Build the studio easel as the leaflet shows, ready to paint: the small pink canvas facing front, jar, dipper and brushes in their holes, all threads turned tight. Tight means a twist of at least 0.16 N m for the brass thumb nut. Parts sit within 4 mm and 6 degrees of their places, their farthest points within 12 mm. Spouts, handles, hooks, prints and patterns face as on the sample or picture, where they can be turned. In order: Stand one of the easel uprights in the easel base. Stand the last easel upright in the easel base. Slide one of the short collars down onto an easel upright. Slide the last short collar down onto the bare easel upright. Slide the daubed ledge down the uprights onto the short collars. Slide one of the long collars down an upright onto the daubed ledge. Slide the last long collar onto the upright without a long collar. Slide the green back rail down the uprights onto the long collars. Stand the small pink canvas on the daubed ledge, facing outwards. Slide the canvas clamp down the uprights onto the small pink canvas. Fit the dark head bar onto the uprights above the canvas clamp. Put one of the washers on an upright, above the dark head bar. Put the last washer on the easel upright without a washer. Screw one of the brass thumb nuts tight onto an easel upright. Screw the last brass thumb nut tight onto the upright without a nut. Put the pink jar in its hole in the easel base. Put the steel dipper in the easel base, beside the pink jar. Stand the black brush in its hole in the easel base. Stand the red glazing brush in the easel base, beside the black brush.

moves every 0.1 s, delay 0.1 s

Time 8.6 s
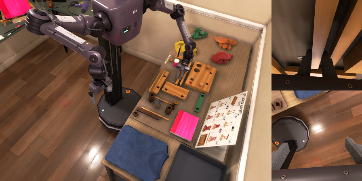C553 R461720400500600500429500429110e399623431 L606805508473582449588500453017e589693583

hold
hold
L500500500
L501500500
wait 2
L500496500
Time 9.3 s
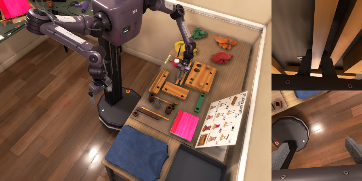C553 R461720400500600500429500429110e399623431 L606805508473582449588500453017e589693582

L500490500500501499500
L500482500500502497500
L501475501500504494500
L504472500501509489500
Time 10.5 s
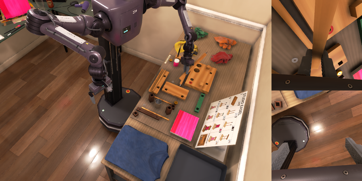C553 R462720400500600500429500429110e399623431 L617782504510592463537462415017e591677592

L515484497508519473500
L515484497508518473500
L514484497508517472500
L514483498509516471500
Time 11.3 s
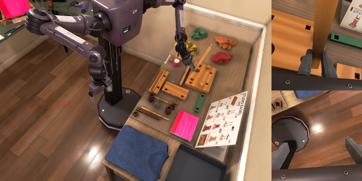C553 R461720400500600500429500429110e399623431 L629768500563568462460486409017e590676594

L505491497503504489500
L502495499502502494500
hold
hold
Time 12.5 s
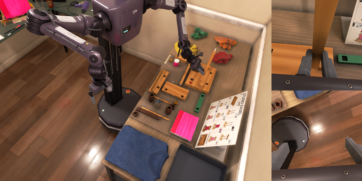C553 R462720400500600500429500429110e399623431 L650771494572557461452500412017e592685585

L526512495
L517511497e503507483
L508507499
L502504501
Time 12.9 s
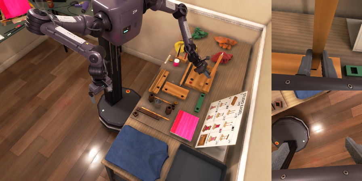C553 R462720400500600500429500429110e399623431 L662777491571558461452499412017e593689577

hold
L498500501
hold
hold
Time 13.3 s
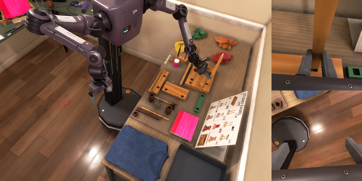C553 R461720400500600500429500429110e399623431 L663779491571558461452499412017e593690576

hold
L498499501
L497500501
L497501501501500500500
L498502501
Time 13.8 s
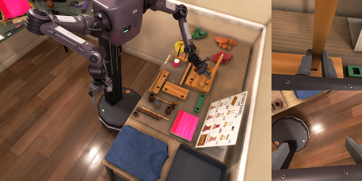C553 R462720400500600500429500429110e399623431 L662779491571558461452500412017e593690576

L499504501
L499504501
L499503501
L500501501
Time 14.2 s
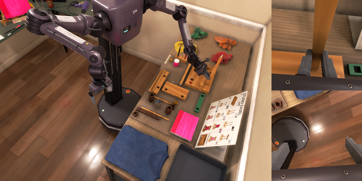C553 R462720400500600500429500429110e399623431 L662781491571558461452500412017e593691575

hold
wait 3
L499501500
L499503500
L499506501
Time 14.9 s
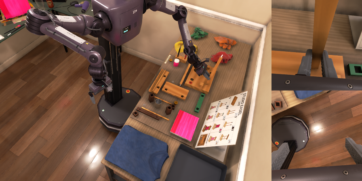C553 R462720400500600500429500429110e399623431 L662782491571558461452500412017e593691575

L498509501
L498510501
L499510501
L499510501
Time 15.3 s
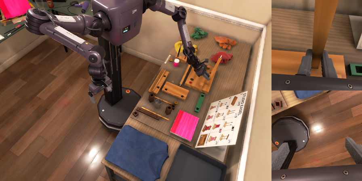C553 R461720400500600500429500429110e399623431 L662783491572557461453500412017e592693573

hold
hold
hold
L499509501
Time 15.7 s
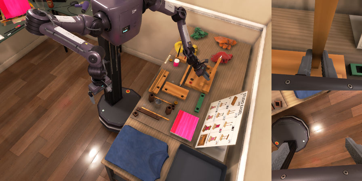C553 R461721400500600500429500429110e399623430 L662784491572557461453500412017e592693573

L498511501
L498514501
L498516501
L498515501
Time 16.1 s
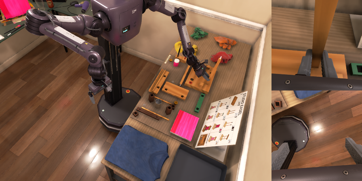C553 R461720400500600500429500429110e399623430 L662785491573557461453500412017e592694572

L498513501
hold
hold
hold
L498509501
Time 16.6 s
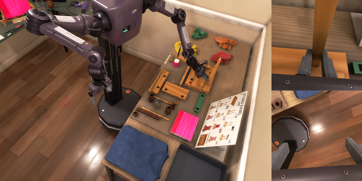C553 R461720400500600500429500429110e399623430 L662787491573557461453500412017e591695571

hold
L498509501
L498509501
L498509501
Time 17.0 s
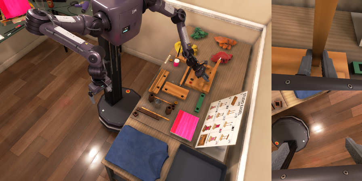C553 R461720400500600500429500429110e399623430 L662788491573557461453500412017e591695571

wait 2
L498508501
L498509501
L498510501
hold
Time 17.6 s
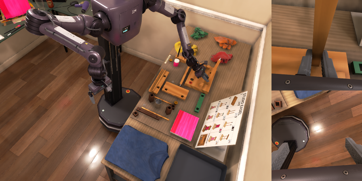C553 R461720400500600500429500429110e399623430 L662788491573557461453500412017e591696571

hold
L498505501
L498501501501501502519
L498499501
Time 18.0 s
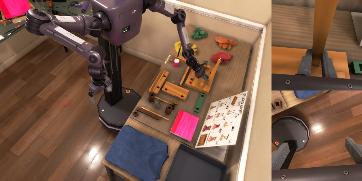C553 R461721400500600500429500429110e399623430 L662788491572557461453500412017e591696571

hold
hold
hold
hold
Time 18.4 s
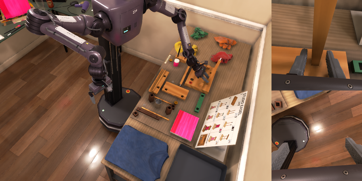C553 R461720400500600500429500429110e399623431 L662788491571558461452500412036e591695572

hold
hold
hold
L495495503
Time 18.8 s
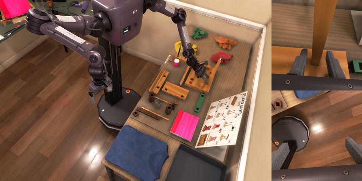C553 R462720400500600500429500429110e399623431 L662788491571558461452500412036e591695572

L490489505499500500478
L487477508
L487465508500500499500
L492454505
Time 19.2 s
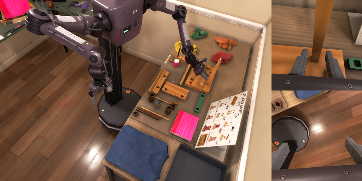C553 R462720400500600500429500429110e399623431 L658781494571558461452500412026e592691577

L496448502
L499444501
L500443500
L500443500
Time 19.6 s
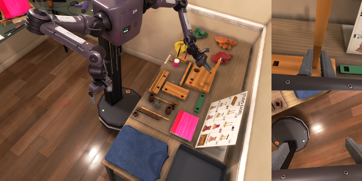C553 R462720400500600500429500429110e399623431 L656758494572558461452500412014e592679588

L500443501
L500444501
L501446500
L507457497
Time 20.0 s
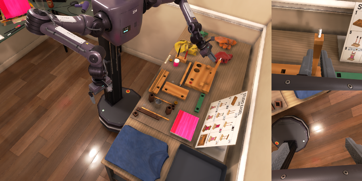C553 R461720400500600500429500429110e399623431 L656733494572558461452500412014e591669595

L514471494
L516490493
L513506494500500501495
L506512498
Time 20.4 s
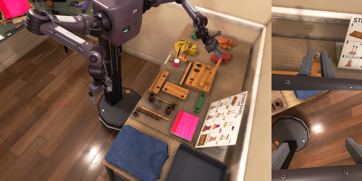C553 R461720400500600500429500429110e399623431 L662723491571558461452500412014e592667594

L500512501
L498507502
L499503501
hold
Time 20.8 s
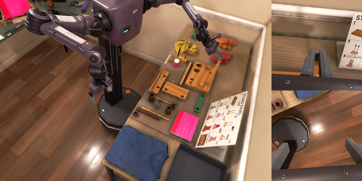C553 R462720400500600500429500429110e399623431 L663727491571558461452500412008e593669592

hold
hold
L499501501
L498503501
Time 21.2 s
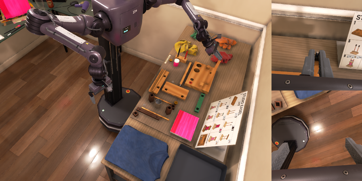C553 R462720400500600500429500429110e399623431 L663728491571558461452500412008e593669592

L499504501
L499505501
hold
hold
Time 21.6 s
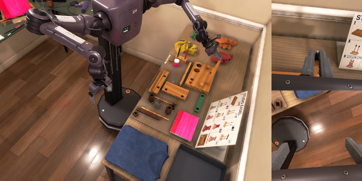C553 R461720400500600500429500429110e399623431 L663729491572557461452499412008e593670592

hold
L500506501
L499507501
L498508502
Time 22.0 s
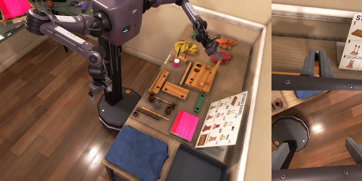C553 R461720400500600500429500429110e399623431 L663729491572557460452499412008e593670592

L498510502
hold
hold
hold
L499504502
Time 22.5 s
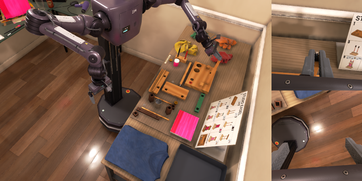C553 R461720400500600500429500429110e399623431 L663729491572556460452499412008e593670592

L499498503503501502516
L499489503506503503500
L496480504509506503500
L488485508514510503500
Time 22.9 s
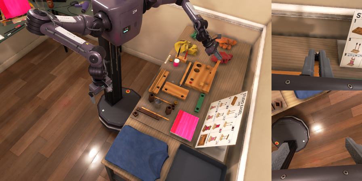C553 R462720400500600500429500429110e399623431 L663727491570560462450503413008e593669592

L482497511520515504500
L477512513525519505500e505496494
L473526516527521505500e505498492
L470534518527521505500
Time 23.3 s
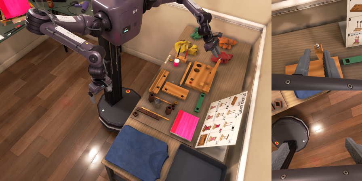C553 R461720400500600500429500429110e399623431 L656726496559574467432523430024e594666591

L469538519528521505500
L468540521528520506500
L469541522528520507500
L470541523528520508500
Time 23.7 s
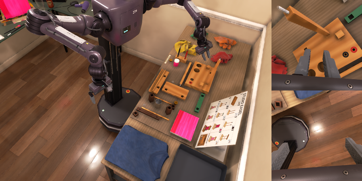C553 R462720400500600500429500429110e399623431 L644743504546587485414540470024e596668587

L471542524529519508500
L473542524529517509500e511512465
L475542525528516511500e511508459
L480542526528515512500e510507452
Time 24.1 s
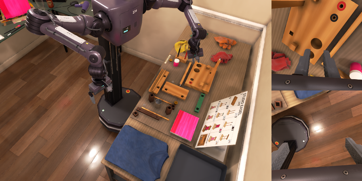C553 R461720400500600500429500429110e399623431 L631762515536592514407534514024e599674575

L484544525527514512500e506511446
L491543522523511510500e501514447
L495540518518507508500e497513449
L499530512510504505500e495512465
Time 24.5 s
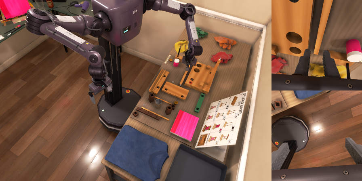C553 R461720400500600500429500429110e399623431 L625781526527585544410507543024e601678554

L502519507504502502500
L500509505
hold
hold
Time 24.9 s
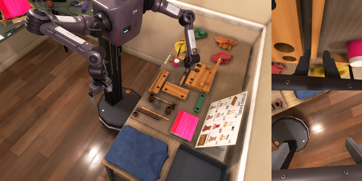C553 R461720400500600500429500429110e399623431 L626791529526581552411498546024e598682544

L500500500500500500500
L500500500
hold
hold
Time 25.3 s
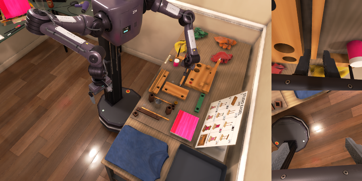C553 R461720400500600500429500429110e399623431 L626791529526581552411498546024e598683544

hold
L499499502
hold
hold
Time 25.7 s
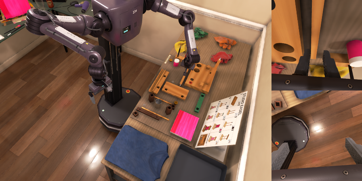C553 R461720400500600500429500429110e399623431 L626791530526581552411498546024e598682544

L500500501
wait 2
L502505504
L505512508499500500500
L507520512499500499500
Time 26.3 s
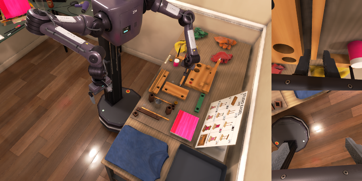C553 R461720400500600500429500429110e399623431 L626793530526581552411498546024e598683544

L509524515499500499500
L508522514
L505517512
L502511507
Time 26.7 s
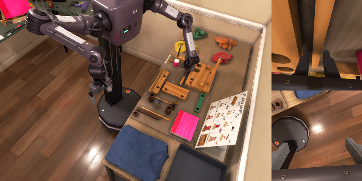C553 R462720400500600500429500429110e399623431 L630803536526582551411499546024e596688544

L501506504
hold
L499500502
L499499502500500500476
hold
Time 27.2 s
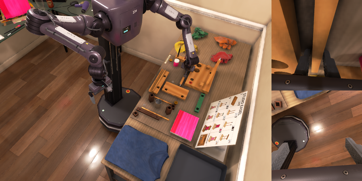C553 R461720400500600500429500429110e399623431 L631805537526582551411499546024e595690544

L500499501
hold
hold
hold
